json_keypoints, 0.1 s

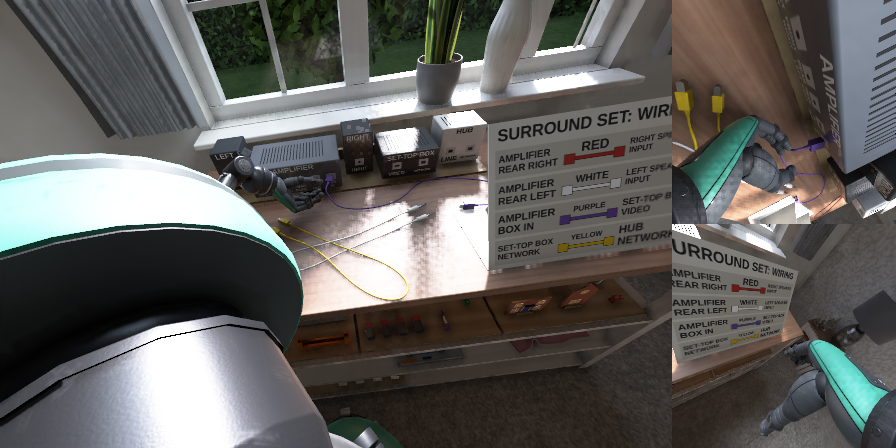R 534 -40 258, 0 0 -100, 100 0 0, 96, tips 15 -12 123, 21 106 124, 4 106 125, -13 107 122, -28 104 102. L 408 593 74, 94 -30 -14, 11 -11 99, 22, tips 15 -28 124, 23 -65 125, 7 -66 125, -10 -40 66, -22 -39 59. Base. Head 52 40. Camera 117 67 516, 38 60 -70, 77 -62 -12
{"right": {"points": [534.6, -40.3, 377.6, 476.4, -40.0, 257.6, 592.4, -40.1, 257.5], "thumb": [15.0, -12.0, 123.1], "index": [21.1, 105.7, 124.2], "middle": [4.0, 106.2, 125.3], "ring": [-12.5, 106.7, 121.6], "little": [-28.1, 104.4, 102.2]}, "left": {"points": [294.7, 628.9, 90.3, 410.2, 590.3, 94.5, 405.5, 594.9, 52.6], "thumb": [15.0, -28.3, 124.1], "index": [23.4, -65.4, 124.8], "middle": [6.8, -66.0, 125.4], "ring": [-9.8, -40.1, 66.2], "little": [-21.6, -39.0, 59.3]}, "base": [0.0, 0.0, 0.000], "head": [0.900, 0.693]}

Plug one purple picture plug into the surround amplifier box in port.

{"right": {"points": [534.8, -40.0, 377.6, 476.5, -39.8, 257.7, 592.5, -39.9, 257.5]}, "left": {"points": [310.6, 650.0, 79.2, 424.2, 606.4, 86.6, 420.5, 610.6, 44.1], "thumb": [15.0, -27.6, 124.4], "middle": [6.8, -66.4, 125.4], "ring": [-9.9, -40.5, 66.0], "little": [-21.1, -38.9, 59.1]}, "base": [0.0, 0.1, 0.001]}
